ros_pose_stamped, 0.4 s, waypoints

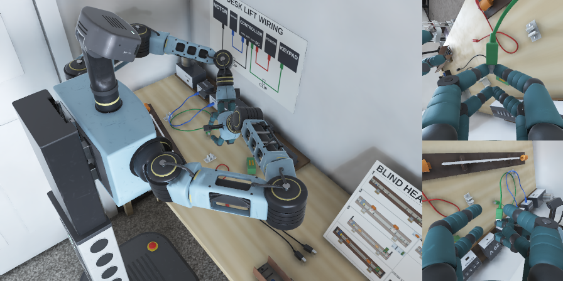R 371 -44 214, 6 67 -74, 31 70 65, 28, tips 19 -22 131, 19 22 131, -19 22 131, -19 -22 131. L 447 0 159, -36 -57 -74, 40 62 -67, 1, tips 18 7 130, 19 -10 131, -19 -5 130, -19 5 130. Base. Camera -211 -781 1142, 42 55 -72, 80 -60 0
right_pose: {position: {x: 0.3714, y: -0.0436, z: 0.2136}, orientation: {x: -0.157, y: -0.921, z: -0.357, w: 0.029}}
right_gripper: {position: 0.0276}
right_thumb: {thumb_x: 0.0186, thumb_y: -0.0217, thumb_z: 0.1310}
right_index: {index_x: 0.0186, index_y: 0.0221, index_z: 0.1313}
right_middle: {middle_x: -0.0186, middle_y: 0.0221, middle_z: 0.1313}
right_ring: {ring_x: -0.0186, ring_y: -0.0221, ring_z: 0.1313}
left_pose: {position: {x: 0.4469, y: -0.0004, z: 0.1590}, orientation: {x: -0.262, y: -0.896, z: 0.345, w: 0.098}}
left_gripper: {position: 0.0011}
left_thumb: {thumb_x: 0.0184, thumb_y: 0.0072, thumb_z: 0.1299}
left_index: {index_x: 0.0186, index_y: -0.0102, index_z: 0.1307}
left_middle: {middle_x: -0.0186, middle_y: -0.0047, middle_z: 0.1297}
left_ring: {ring_x: -0.0186, ring_y: 0.0047, ring_z: 0.1298}
base: {forward: 0.0000, left: 0.0000, turn_left: 0.000}

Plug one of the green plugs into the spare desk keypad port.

right_pose: {position: {x: 0.3774, y: -0.0209, z: 0.1953}, orientation: {x: -0.160, y: -0.915, z: -0.369, w: 0.027}}
right_gripper: {position: 0.0273}
right_thumb: {thumb_x: 0.0186, thumb_y: -0.0224, thumb_z: 0.1313}
right_index: {index_x: 0.0186, index_y: 0.0232, index_z: 0.1315}
right_middle: {middle_x: -0.0186, middle_y: 0.0232, middle_z: 0.1315}
right_ring: {ring_x: -0.0186, ring_y: -0.0232, ring_z: 0.1315}
left_pose: {position: {x: 0.4516, y: -0.0126, z: 0.1640}, orientation: {x: -0.195, y: -0.894, z: 0.396, w: 0.083}}
left_gripper: {position: 0.0000}
left_thumb: {thumb_x: 0.0185, thumb_y: -0.0149, thumb_z: 0.1164}
left_index: {index_x: 0.0186, index_y: 0.0249, index_z: 0.1063}
left_middle: {middle_x: -0.0186, middle_y: 0.0256, middle_z: 0.1059}
left_ring: {ring_x: -0.0186, ring_y: -0.0257, ring_z: 0.1061}
base: {forward: 0.0005, left: 0.0004, turn_left: 0.001}
